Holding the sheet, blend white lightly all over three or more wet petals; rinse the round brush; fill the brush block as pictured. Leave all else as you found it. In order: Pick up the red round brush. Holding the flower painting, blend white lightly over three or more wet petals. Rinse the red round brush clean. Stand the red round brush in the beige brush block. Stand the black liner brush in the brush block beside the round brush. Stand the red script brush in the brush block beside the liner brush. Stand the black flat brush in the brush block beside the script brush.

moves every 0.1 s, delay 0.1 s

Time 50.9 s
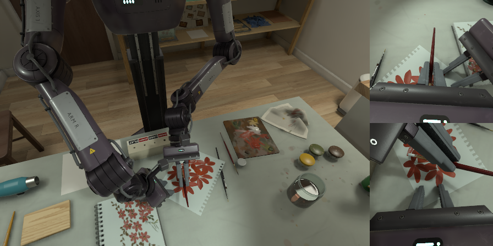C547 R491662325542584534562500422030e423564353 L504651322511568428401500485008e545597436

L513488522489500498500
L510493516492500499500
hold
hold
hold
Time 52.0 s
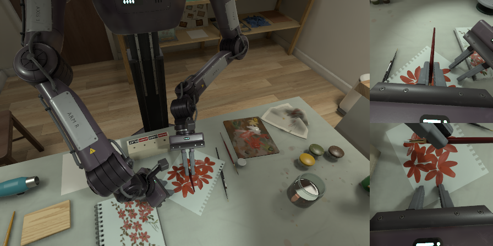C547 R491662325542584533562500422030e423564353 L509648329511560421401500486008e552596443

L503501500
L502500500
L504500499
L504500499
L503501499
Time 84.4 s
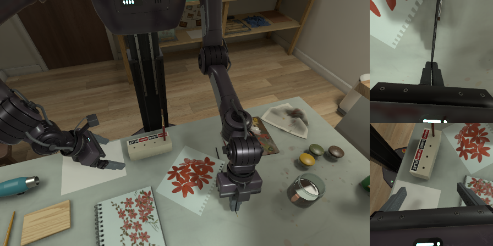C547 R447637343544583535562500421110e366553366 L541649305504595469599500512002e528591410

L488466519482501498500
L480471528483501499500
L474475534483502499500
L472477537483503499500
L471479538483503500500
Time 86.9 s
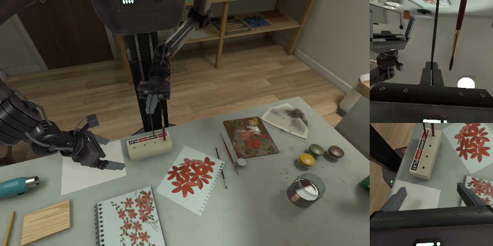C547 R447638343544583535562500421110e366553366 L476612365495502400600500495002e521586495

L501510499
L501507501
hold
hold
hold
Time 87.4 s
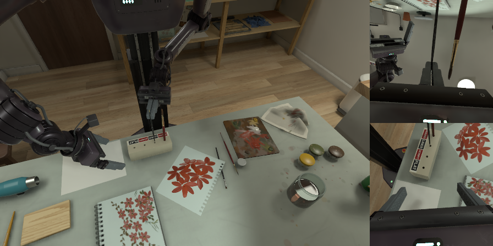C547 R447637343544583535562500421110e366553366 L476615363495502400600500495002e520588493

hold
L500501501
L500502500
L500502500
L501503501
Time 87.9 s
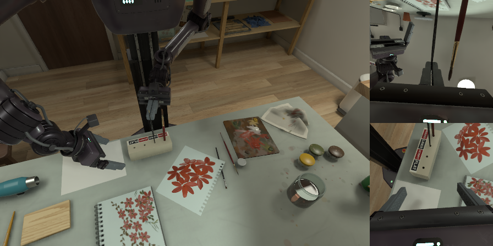C547 R447637343544583535562500421110e366553366 L476616363495502400600500495002e520588493

L501505501
L501506501
L501505501
L500504501
L500505501
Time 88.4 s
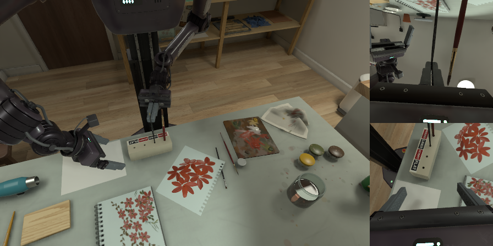C547 R447637343544583535562500421110e366553366 L476619363495502400600500495002e519589492

L501505502
L501505501
L501505501
L501505501
L501505501
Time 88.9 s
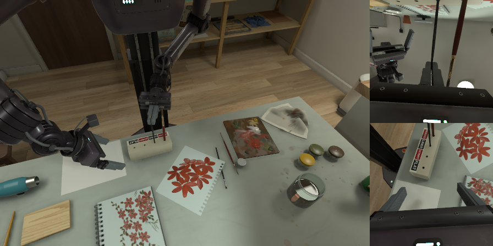C547 R447637343544583535562500421110e366553366 L476622363495502400600500495002e519589491

L500505501
L500505501
L501505502
L501505502
L500505501
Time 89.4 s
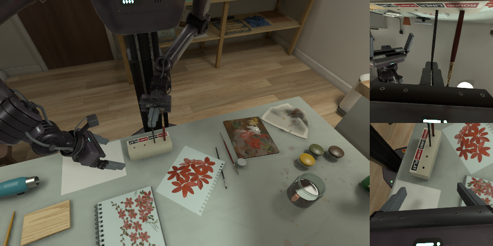C547 R447637343544583535562500421110e366553366 L476625363495502400600500495002e519590490

L500505501
L501505501
hold
L500500501
hold
hold
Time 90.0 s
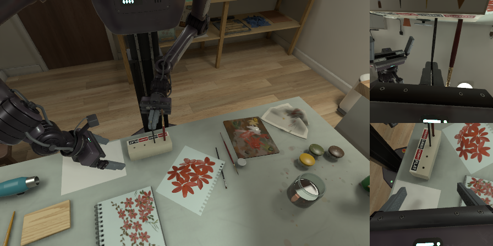C547 R447637343544583535562500421110e366553366 L476628363495502400600500495002e518590489

L501500501500500500514
hold
hold
hold
L500499502
L501498509
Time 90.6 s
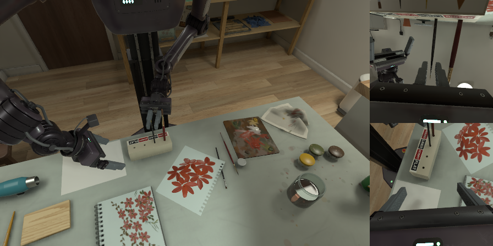C547 R447637343544583535562500421110e366553366 L476628363495502400600500495016e518590489

L502497518
L505496525
L510495528502499500500
L525494524508498501500
L540494518514498501500
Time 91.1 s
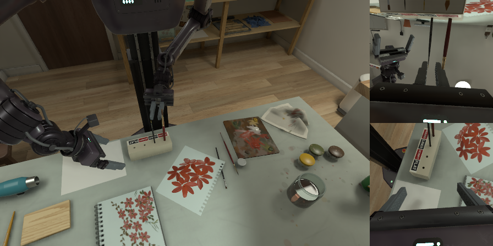C547 R447637343544583535562500421110e366553366 L480626374496505400600500496016e522585496

L546496513516498501500
L544499509516497502500
L538504502517496502500
L532510495518497501500
L528514491518497501500
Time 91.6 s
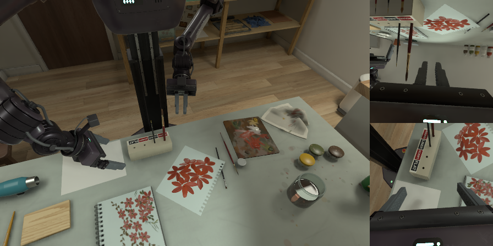C547 R448637343544583535562500421110e366553366 L502626378500536407600504502016e534575506

L526515489517497502500
L526516488517497502500
L525516488518497501500
L525516489518497501500
L525516489518497502500
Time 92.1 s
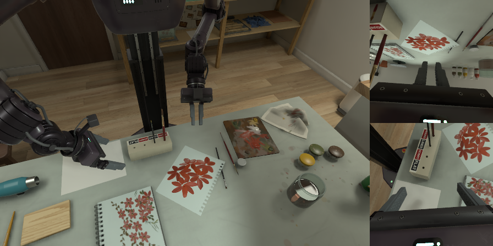C547 R447637343544583535562500421110e366553366 L517635371504565424600505508016e536581499

L525516490518497502500
L525515490518497501500
L525515490518497501500
L525514490518497501500
L524514491518497501500
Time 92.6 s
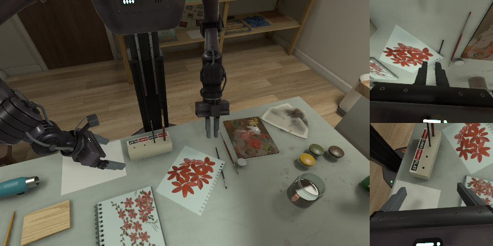C547 R447637343544583535562500421110e366553366 L531644364505587451599503516016e533593484

L524514491518497502500
L525514492517498502500
L525513494515498502500
L522511498512499502500
L517508501508500501500
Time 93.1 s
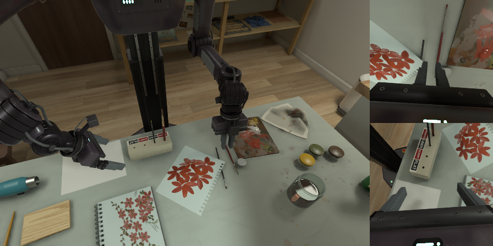C547 R447638343544583535562500421110e366553366 L544652359504598481598501521016e520602459

L510504502504500500500
L504501502
hold
hold
L501512501508500502500
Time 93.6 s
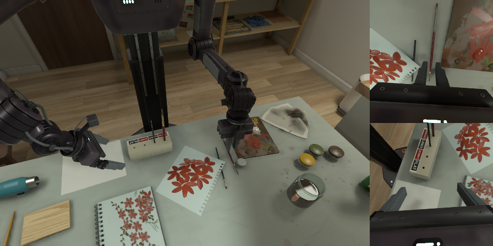C547 R447637343544583535562500421110e366553366 L548653360503599486598500521016e520602453

L501523501514500503500
L501521499510500502500
L501514501
L500508502
L500504502
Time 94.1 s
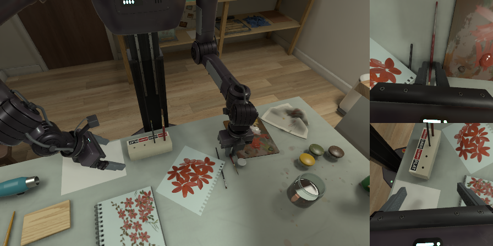C547 R448638343544583535562500421110e366553366 L548663359500600500598500521016e523602446

L500501501
hold
L500500500500500500484
hold
hold
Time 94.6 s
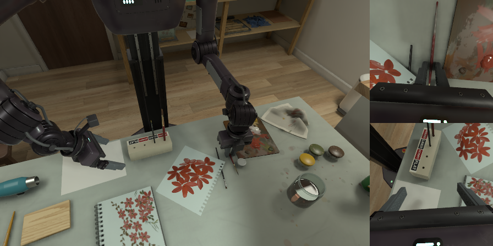C547 R447637343544583535562500421110e366553366 L548663359500600500598500521016e524602446

hold
hold
hold
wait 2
L501487502495500499500
L499473502490500498500
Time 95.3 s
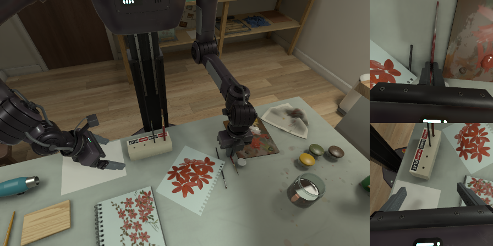C547 R447638343544583535562500421110e366553366 L548663359500600499598500521005e524602446

L493467502486501498500
L487467501484501498500
L480470501483502498500
L475475502482503498500
L474477503481503499500
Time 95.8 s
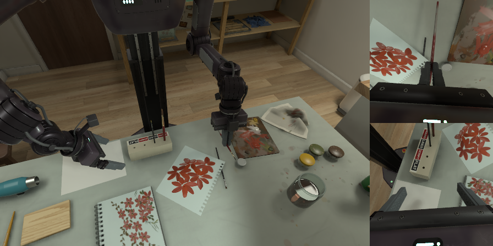C547 R447637343544583535562500421110e366553366 L540646360504595471598501518005e518601461

L473477504481503499500
L472477505481502499500
L472478506481503499500e544480534
L472480508482503499500
L471480509482503499500
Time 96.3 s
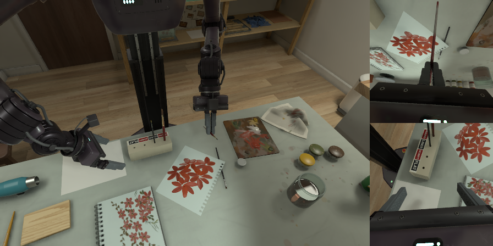C547 R448637343544583535562500421110e366553366 L525633362504579439599504512005e535593484

L472481510481503499500
L473482511481502498500
L473482512481502498500
L473483512481503498500
L474485512481503498500
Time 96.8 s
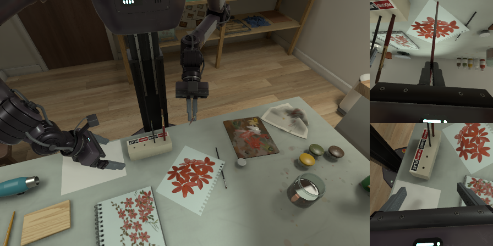C547 R447637343544583535562500421110e366553366 L509623368502553415600504505005e541584495

L474486513481502499500
L473486514481503499500
L472487514482503499500
L470490511484502499500
L466493506486502499500
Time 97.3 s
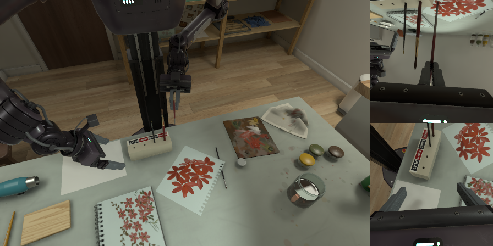C547 R447637343544583535562500421110e366554366 L493616375498521402600502498005e538579501

L461496499489502499500
L458499494492502500500
L459500490494501500500
L464501488496501499500
L476503481497501500500
